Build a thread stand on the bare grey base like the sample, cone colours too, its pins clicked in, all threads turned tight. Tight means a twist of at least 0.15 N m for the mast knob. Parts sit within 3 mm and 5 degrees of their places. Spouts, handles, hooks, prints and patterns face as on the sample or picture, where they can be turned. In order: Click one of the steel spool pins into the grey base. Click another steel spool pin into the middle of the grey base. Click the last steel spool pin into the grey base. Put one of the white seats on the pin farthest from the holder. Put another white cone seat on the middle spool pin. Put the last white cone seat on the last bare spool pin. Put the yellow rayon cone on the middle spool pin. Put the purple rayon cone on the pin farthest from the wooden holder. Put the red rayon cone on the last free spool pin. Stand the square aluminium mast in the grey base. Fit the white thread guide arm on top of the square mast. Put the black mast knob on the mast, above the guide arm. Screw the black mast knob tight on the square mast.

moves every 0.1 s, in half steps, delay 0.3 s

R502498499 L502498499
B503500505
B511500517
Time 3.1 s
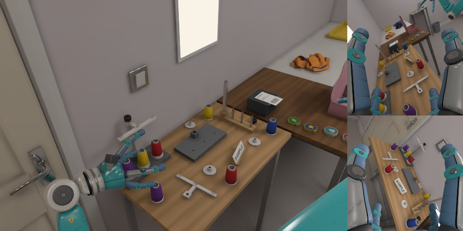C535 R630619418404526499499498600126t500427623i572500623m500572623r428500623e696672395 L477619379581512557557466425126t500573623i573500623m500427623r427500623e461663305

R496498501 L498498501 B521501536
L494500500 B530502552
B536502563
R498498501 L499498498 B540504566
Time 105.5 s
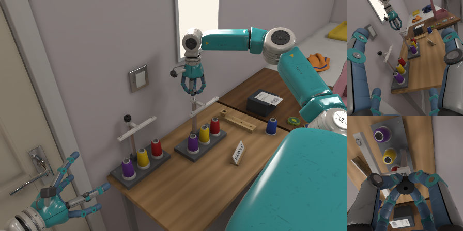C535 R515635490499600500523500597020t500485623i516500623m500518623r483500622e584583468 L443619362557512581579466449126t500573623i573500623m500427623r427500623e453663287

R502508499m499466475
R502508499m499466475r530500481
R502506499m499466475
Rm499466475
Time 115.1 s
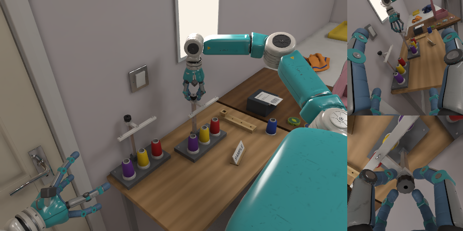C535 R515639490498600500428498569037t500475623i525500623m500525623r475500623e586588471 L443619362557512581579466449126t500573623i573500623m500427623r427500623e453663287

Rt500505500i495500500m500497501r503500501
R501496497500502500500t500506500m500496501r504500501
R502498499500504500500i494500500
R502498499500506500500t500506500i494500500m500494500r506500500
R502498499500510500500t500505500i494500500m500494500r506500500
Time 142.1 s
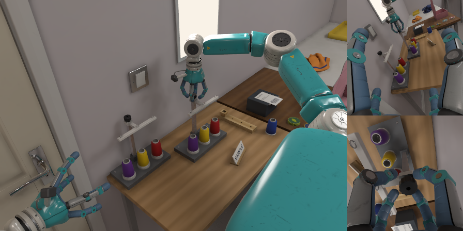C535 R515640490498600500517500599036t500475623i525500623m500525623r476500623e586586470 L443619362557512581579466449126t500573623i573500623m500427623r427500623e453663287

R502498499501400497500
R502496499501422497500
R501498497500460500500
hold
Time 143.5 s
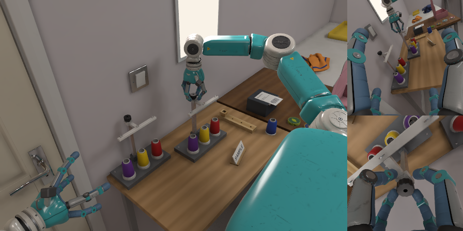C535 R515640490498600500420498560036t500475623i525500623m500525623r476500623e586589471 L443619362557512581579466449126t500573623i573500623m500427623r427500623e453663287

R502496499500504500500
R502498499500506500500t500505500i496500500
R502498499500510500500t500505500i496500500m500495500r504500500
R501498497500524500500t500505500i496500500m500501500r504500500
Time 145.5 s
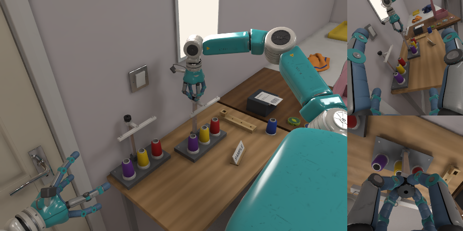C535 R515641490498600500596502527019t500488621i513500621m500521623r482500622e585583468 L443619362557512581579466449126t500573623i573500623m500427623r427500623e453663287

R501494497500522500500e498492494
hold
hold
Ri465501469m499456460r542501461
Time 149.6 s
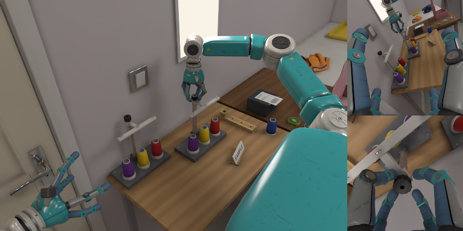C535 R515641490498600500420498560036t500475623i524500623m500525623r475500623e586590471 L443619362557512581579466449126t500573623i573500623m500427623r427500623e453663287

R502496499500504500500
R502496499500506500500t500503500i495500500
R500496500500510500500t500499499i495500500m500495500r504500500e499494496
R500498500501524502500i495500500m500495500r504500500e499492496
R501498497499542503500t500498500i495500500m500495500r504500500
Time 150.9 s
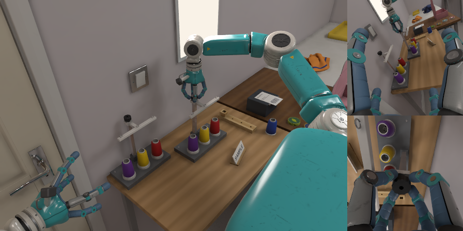C535 R515641490498600500503500600024t500476624i517500623m500514624r479500623e586587470 L443619362557512581579466449126t500573623i573500623m500427623r427500623e453663287

R502494499499596503500t500525486i472500479m500473479r533500477
R502494499499596503500i473500480e497486493
R499494498499598503500
R501494497498598501500
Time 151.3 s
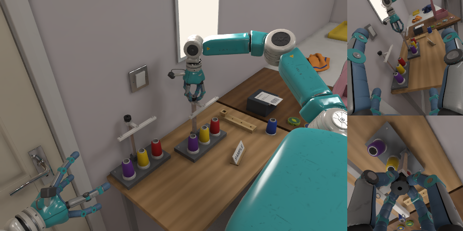C535 R515641490498600500568502573019t500478623i512500621m500510621r481500623e585585469 L443619362557512581579466449126t500573623i573500623m500427623r427500623e453663287

R501494497498598501500t500526484i471499477m499471477r535499474
R499494498499590503500t500529481i467499472m499468472r538499469
R499494498501556502500t500525485i472499479m499473479r534499476
R501494497500522500500i473499480m499473480r534499477
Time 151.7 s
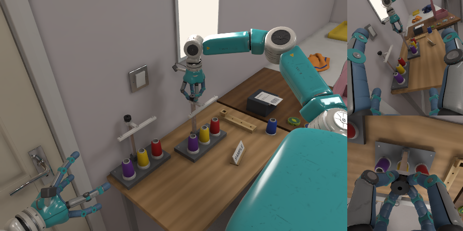C535 R515641490498600500599502510019t500478623i512500622m500510621r481500623e585582468 L443619362557512581579466449126t500573623i573500623m500427623r427500623e453663287

Ri473499480m499473480r534499476e498492494
R502494499i472499480m498473480r534499476
Ri473499480m498473480r534499476
Rt500519490i478499486m499479486r527499484
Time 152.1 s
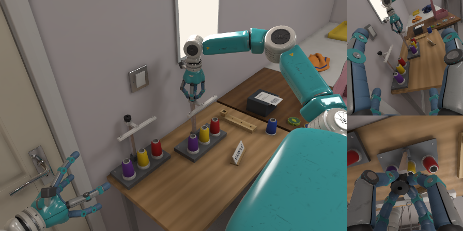C535 R515641490498600500597502476019t500478623i512500622m500510621r481500623e585581467 L443619362557512581579466449126t500573623i573500623m500427623r427500623e453663287

R501494497500498500500t500507497i492500496m499492496r510500496
R501494497500494500500t500499500i501500500m500501500r499500500
R501494497500482500500t500498500i502500500m500502500r498500500
R502496499502468499500t500497500i502500500m500503500r497500500
R502496499502440499500t500497499i502500499m500503499r497500499
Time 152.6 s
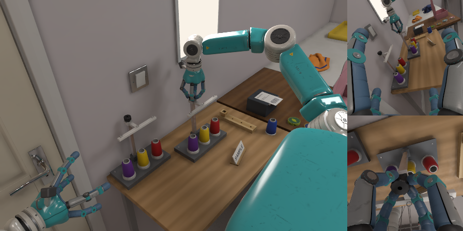C535 R515641490498600500597502476020t500477623i512500622m500511622r480500623e584581466 L443619362557512581579466449126t500573623i573500623m500427623r427500623e453663287

R503498497502414499500i502500499
R501498497502400499500t500499500
R501498497502398499500t500502500i501500499r499500500
R502498499502398499500t500504500e502508506
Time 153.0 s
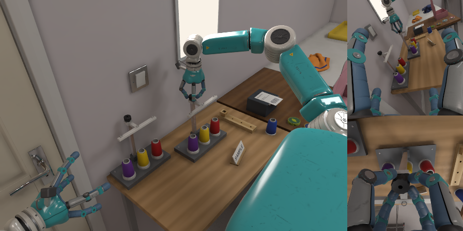C535 R515641490498600500600502502027t500474623i516500623m500514622r477500623e584582467 L443619362557512581579466449126t500573623i573500623m500427623r427500623e453663287

R502498499501398497500t500503500
R502496499501398497500i499500500
R502498499502398499500
R502498499502398499500
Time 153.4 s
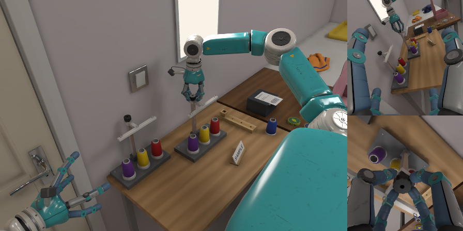C535 R515641490498600500572502569028t500475623i518500622m500516622r476500623e585584469 L443619362557512581579466449126t500573623i573500623m500427623r427500623e453663287

R501496497502398499500e501508504
R501498497502398499500
R501498497502398499500
R504498499501398497500
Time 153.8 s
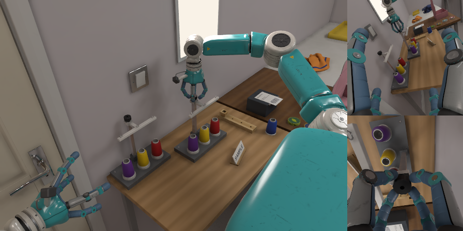C535 R515641490498600500505500600026t500476623i518500622m500516622r476500623e586587470 L443619362557512581579466449126t500573623i573500623m500427623r427500623e453663287

R502496499502404499500e499506503
R502496499502438499500i499500500
hold
hold
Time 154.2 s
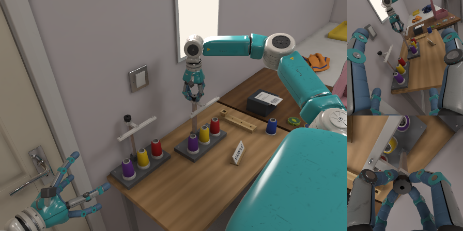C535 R515641490498600500435499576026t500476623i518500622m500516622r476500623e586589471 L443619362557512581579466449126t500573623i573500623m500427623r427500623e453663287

hold
R502498499500502500500t500504500i498500501m500498501r504500500
R502496499500504500500
R502496499500506500500t500502500i497500501
R499498498500510500500t500498500i502500500m500502500r504500500
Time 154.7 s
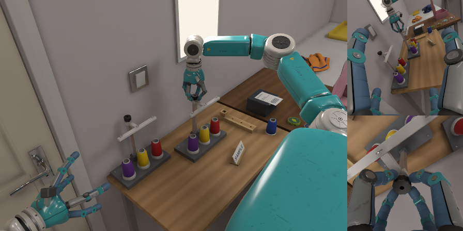C535 R515641490498600500417498556026t500476623i517500622m500516622r476500623e586589471 L443619362557512581579466449126t500573623i573500623m500427623r427500623e453663287

R499498498500524500500m500502500r504500500
R502498499501544502500t500507498i491500496m500492497r508500497
R502496499499568503500t500520491i473500484m500475485r524500486
R502496499499588503500t500522489i470500481m500472482r526500483
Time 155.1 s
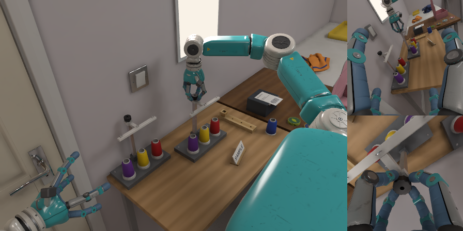C535 R515641490498600500420498560025t500477623i517500623m500515623r479500623e586589471 L443619362557512581579466449126t500573623i573500623m500427623r427500623e453663287

R501496497498596501500t500523487i469500479m500471479r529500480e500488494
R501494497498598501500t500525485i469500477m500471478r531500478
R502494499499600503500i470500478
R502494499499600503500m500472479e500486494
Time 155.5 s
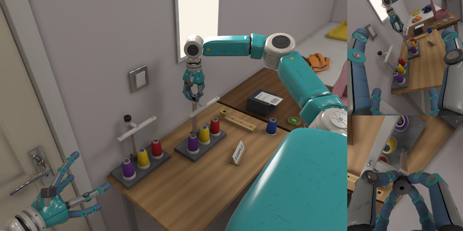C535 R515641490498600500456499590021t500478623i514500622m500512622r482500622e586589471 L443619362557512581579466449126t500573623i573500623m500427623r427500623e453663287

R502494499499600503500
R501494497499600503500
R501494497498598501500
R501494497498598501500
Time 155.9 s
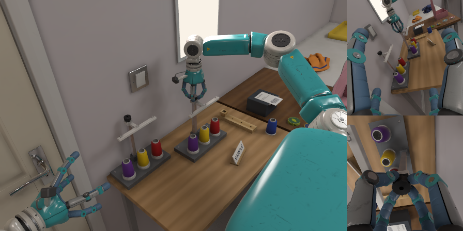C535 R515641490498600500527500596020t500479623i514500622m500512621r482500622e586586470 L443619362557512581579466449126t500573623i573500623m500427623r427500623e453663287

R501494497499600503500e497484493
R502494499499600503500
R502494499499600503500
R502494499499592503500i470499479m499472479r531499479
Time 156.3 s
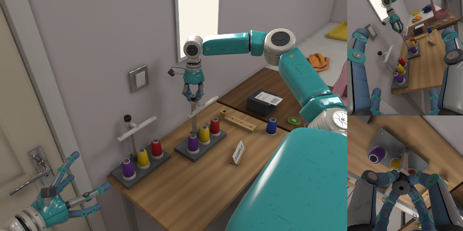C535 R515641490499600500584501554020t500479623i514500622m500512621r482500622e585584469 L443619362557512581579466449126t500573623i573500623m500427623r427500623e453663287

R501494497498558501500i470499479m498472479r531499479
R501494497500522500500i470499479m498472479r531499479
Ri470499478m498472479r531499478
Ri470499478m498472479r531499478
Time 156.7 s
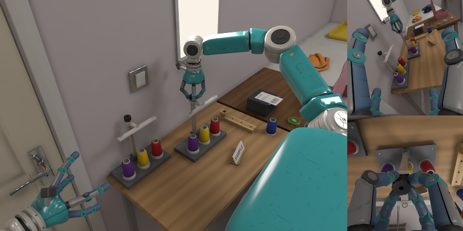C535 R515641490498600500599502485020t500479623i514500622m500512621r482500622e585582467 L443619362557512581579466449126t500573623i573500623m500427623r427500623e453663287

Ri470499478m498472479r531499478
Ri470499478m498472479r531499478
R501492497i470499478m498472479r531499478
Ri470499478m498472479r531499478
Ri470499478m497472479r531499478
Ri470499478m497472479r531499478
Ri470498478m497472479r531498478
Rt499528482i467499474m497469475r534499474
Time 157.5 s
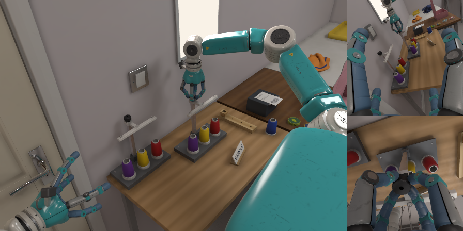C535 R515641490498600500597502476020t500479623i514500622m500512621r482500622e584581467 L443619362557512581579466449126t500573623i573500623m500427623r427500623e453663287

Rt500515492i481499489m498482489r519499489
R503492497501496502500t500499500i499500500m500499500r501500500
R503492497501488502500t500498500i501500500m500501500r499500500
R502492499500478500500t500498500i502500500m500503500r498500500
R502496499499456498500t500497499i503500499m500503499r497500499e497502499
R502498499502424499500
R501498497502402499500m500502500
R504498499501394497500t500501500i501500500r499500500
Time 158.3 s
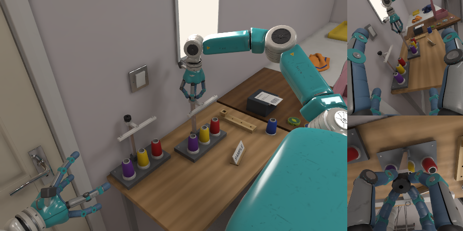C535 R515640490498600500599502484025t500475623i516500623m500514622r479500623e585581467 L443619362557512581579466449126t500573623i573500623m500427623r427500623e453663287

R502498499501394497500t500503500
R501498497502394499500e502508506
R501498497502394499500
R502496499502394499500
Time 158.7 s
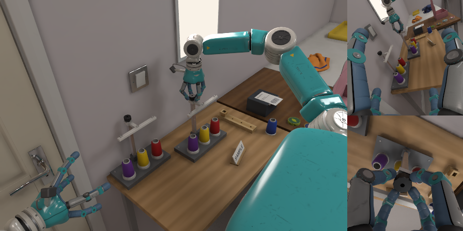C535 R515640490498600500588502548029t500474622i519500622m500516621r477500622e585583468 L443619362557512581579466449126t500573623i573500623m500427623r427500623e453663287

R502498499502394499500
R502498499502392499500
R502498499502392499500e499506503
R502496499501394497500
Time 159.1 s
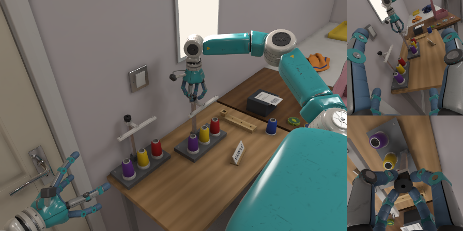C535 R515640490498600500529501596027t500476622i519500622m500516622r477500622e586586470 L443619362557512581579466449126t500573623i573500623m500427623r427500623e453663287

R501496497504394499500
R501498497502394499500
R502498499502418499500
R502496499502458499500
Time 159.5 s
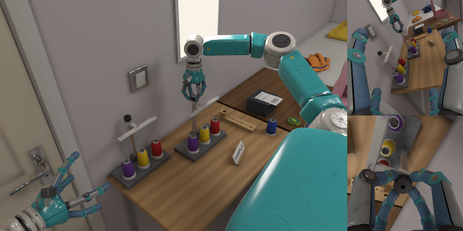C535 R515640490498600500452499588027t500476622i519500622m500516622r477500622e586588470 L443619362557512581579466449126t500573623i573500623m500427623r427500623e453663287

hold
hold
hold
hold
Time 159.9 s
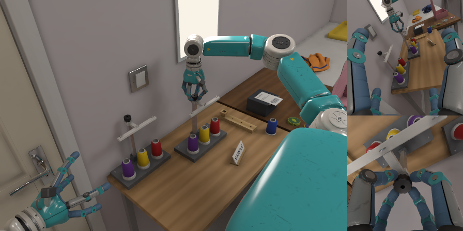C535 R515640490498600500412498548027t500476622i519500622m500516622r477500622e586590471 L443619362557512581579466449126t500573623i573500623m500427623r427500623e453663287

R502498499
R502500499
hold
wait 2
R502496499500502500500t500503501i497500501m500498502r502500501
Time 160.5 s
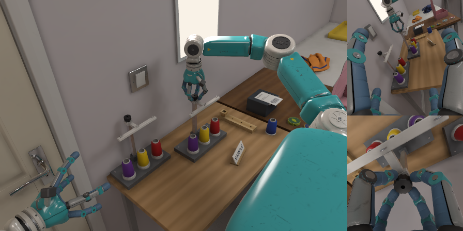C535 R515641490498600500412498547027t500476622i519500622m500516622r477500622e586590471 L443619362557512581579466449126t500573623i573500623m500427623r427500623e453663287

R502498499500504500500
R500498500500506500500t500503501r503500501
R500498500500510500500t500499500i501500500m500495500r504500501
R502498499498524501500m500499499r504500500
R501498497498544501500r505500500
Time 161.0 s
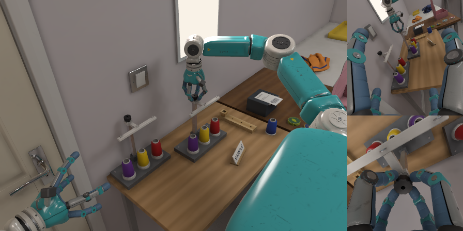C535 R515641490498600500413498549025t500478623i518500623m500516623r478500623e586590471 L443619362557512581579466449126t500573623i573500623m500427623r427500623e453663287

R502496499498570501500t500515493i481500490m500482489r517500491e500490496
R501496497501590502500t500526486i467500479m500469478r528500481
R501496497499600503500t500525487i469500480m500471480r525500483
R502494499499602503500t500527485i466500476m500469477r527500480
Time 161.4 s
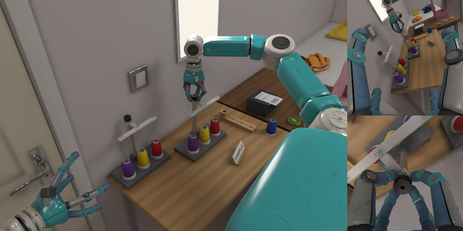C535 R515641490498600500423499564025t500476623i519500623m500515623r481500623e586590471 L443619362557512581579466449126t500573623i573500623m500427623r427500623e453663287

R502494499498604501500t500527484i465500475e497486493
R501494497498604501500m501470477r527499481
R501494497499602503500m501470477r526499481
R502494499499602503500
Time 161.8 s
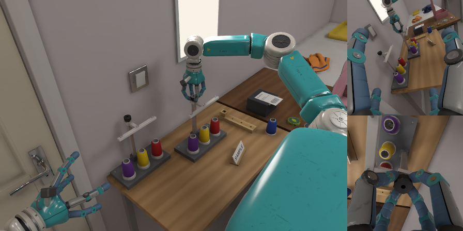C535 R515641490498600500483500599020t500478623i517500623m500512622r485500621e586588471 L443619362557512581579466449126t500573623i573500623m500427623r427500623e453663287

R502494499498604501500t500528483i464499473m501469476r527499480e497488493
R501494497498604501500t500529482i464499472m501468475r528499479
R501494497499602503500i463499472m501468475r529499479
R502494499499602503500t500530481i463499470m502467474r529498478e496484491
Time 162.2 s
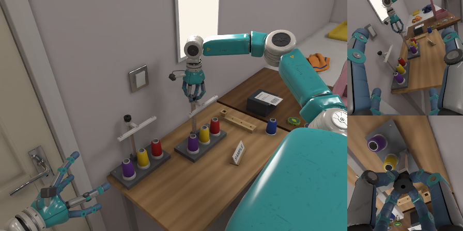C535 R515641490498600500556501583020t500478623i517500623m500512622r485500621e586586469 L443619362557512581579466449126t500573623i573500623m500427623r427500623e453663287

R504494499498604501500i462499469m502467473r530498477
R501494497498596501500t500531479i461499468m502466472r530498476
R501494497499560503500t500532479i461499467m502466471r531498476
R502494499499522503500t500532478i460498466m502465470r532498475
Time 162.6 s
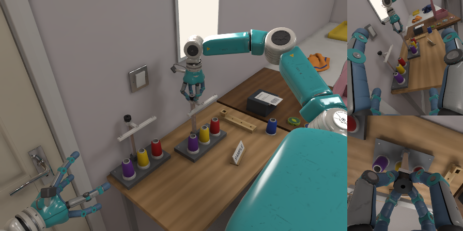C535 R515641490498600500598502522020t500478623i517500623m500511622r486500621e585583468 L443619362557512581579466449126t500573623i573500623m500427623r427500623e453663287

Ri460498465m502465470r532498474
R501494497500500500500t500535475i458498460m502463465r535498470
Ri458498460m502463465r534498470
Rt500528483i464498473m502469477r528498480
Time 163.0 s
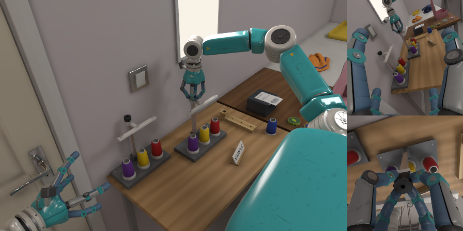C535 R515641490498600500597502476020t500478623i517500622m500511622r486500621e585581467 L443619362557512581579466449126t500573623i573500623m500427623r427500623e453663287

R502494499500498500500t500510496i486499494m501488494r511499495
R502494499500494500500t500499500i501500500m500501500r499500500
R501494497500484500500t500498500i502500500m500502500r498500500
R501496497500468500500t500497499i503500499m500503499r497500499
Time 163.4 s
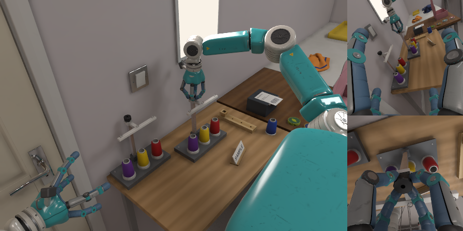C535 R515641490498600500597502476020t500478623i517500622m500511622r486500621e585581467 L443619362557512581579466449126t500573623i573500623m500427623r427500623e453663287

R502496499500440500500t500497499i502500499m500503499r497500499
R502498499502414499500
R502498499502402499500t500499500i501500500e502508506
R502498499501398497500t500503500
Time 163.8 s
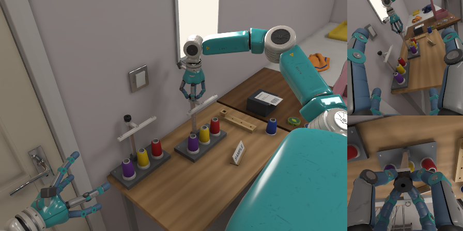C535 R515641490498600500599502489025t500475623i520500623m500514622r483500622e585582467 L443619362557512581579466449126t500573623i573500623m500427623r427500623e453663287

R501496497501398497500
R501498497502398499500
R502498499502398499500
R504498499502404499500e501506504
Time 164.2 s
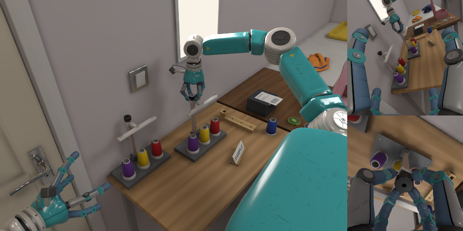C535 R515641490498600500584502554029t500474623i522500623m500516622r481500621e585584468 L443619362557512581579466449126t500573623i573500623m500427623r427500623e453663287

R501496497502440499500
R501496497500478500500
hold
Rm500499500
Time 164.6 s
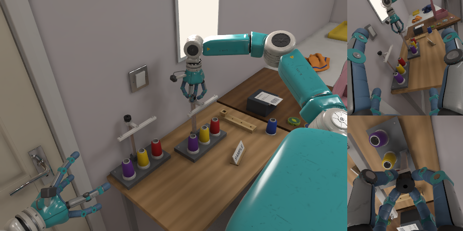C535 R515641490498600500526500597027t500476623i522500623m500516622r481500621e586586470 L443619362557512581579466449126t500573623i573500623m500427623r427500623e453663287

Rt500503500i497500500m500499501r500500502
R502496499500502500500i496500500m500498501
R502498499500504500500t500504501r501500502
R502498499500506500500t500499501i501500500m500501501r503500501
R502498499500510500500r504500500
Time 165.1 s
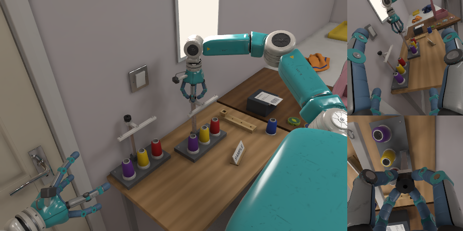C535 R515641490498600500516501599026t500477623i522500623m500517622r481500621e586586470 L443619362557512581579466449126t500573623i573500623m500427623r427500623e453663287

R502498499500524500500r505500500
R501496497500540500500r506500500
R501496497501550502500t500502500i499500500m500499500r501500500
R502496499499554503500t500512495i484500493m500484492r514500492
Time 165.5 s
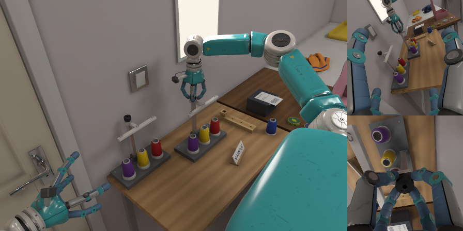C535 R515641490498600500521501598026t500477624i522500623m500517623r482500623e586586470 L443619362557512581579466449126t500573623i573500623m500427623r427500623e453663287

R502498499498556501500t500519491i475500487m500476486r523500485
R502498499500554500500t500518490i474500485m500475484r524500483
R500496500500534500500t500521488i470500482m500474482r526500481
Rt500524486i467500478m500471479r529500478
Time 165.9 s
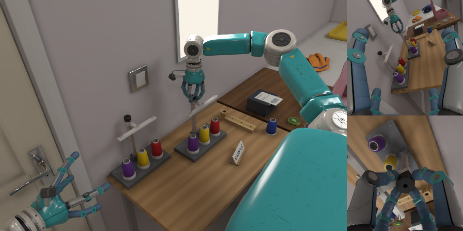C535 R515641490498600500552501585023t500479623i522500623m500516623r485500623e586585469 L443619362557512581579466449126t500573623i573500623m500427623r427500623e453663287

R502494499t500525484i465500475m500470476r530500476
Rt500528481i462500471m500467472r533500472
Rt500527482i463500472m500468474r532500474
R501494497t500525484i465500475m500471477r529500477
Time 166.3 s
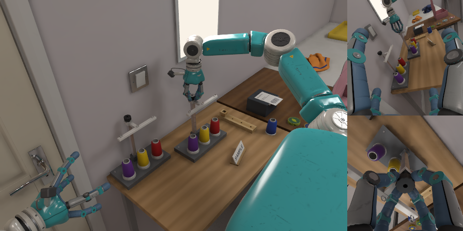C535 R515641490498600500572501569019t500480623i521500622m500512622r488500621e585585469 L443619362557512581579466449126t500573623i573500623m500427623r427500623e453663287

R501492497m500471478r529500478
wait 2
R501492497501526502500
R501492497501550502500e498488494
R501492497498560501500t500526483i463499473m501469476r530499476e497486493
R501492497498558501500t500529480i460499468m501467471r533499471
R501492497500536500500t500531477i458499463m501464466r536499466
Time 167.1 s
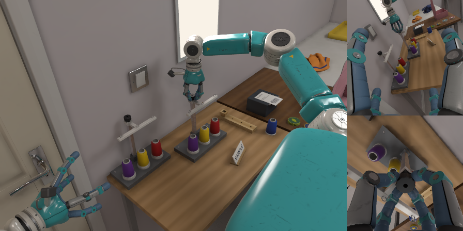C535 R515641490498600500577502564018t500480622i521500622m500512621r488500621e585585469 L443619362557512581579466449126t500573623i573500623m500427623r427500623e453663287

R501492497500514500500i458499463m501464467r536499467
Ri458499463m501465467r535499467
R502492499i457499463m501465468r535499468
Rt500525484i464499474m501471477r528499477
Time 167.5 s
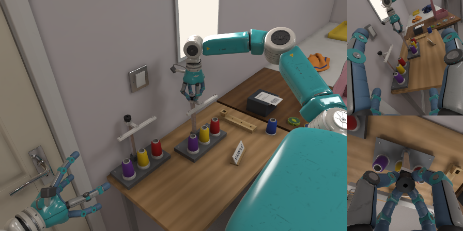C535 R515641490498600500595502532018t500480622i521500622m500512621r489500621e585583468 L443619362557512581579466449126t500573623i573500623m500427623r427500623e453663287

R502492499501498502500t500509496i486500494m500489494r511500494
R502492499501494502500t500499500i501500500m500501500r499500500
R501492497500484500500t500498500i502500500m500502500r498500500
R501494497500470500500t500497500i503500500m500503500r498500500
R501496497502444499500t500497499i503500499m500503499r497500499
